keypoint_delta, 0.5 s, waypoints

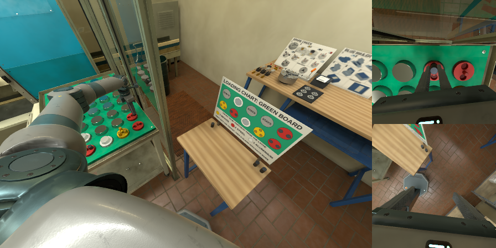R 443 278 23, 0 100 0, 91 0 -42, 128. L -400 691 699, 0 100 0, 72 0 -70, 23. Base. Head 25 50. Camera 762, 0 77 64, 100 0 0

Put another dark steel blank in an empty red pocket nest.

R500500500500500500500500500 L500515500484499515517499483 B500500500
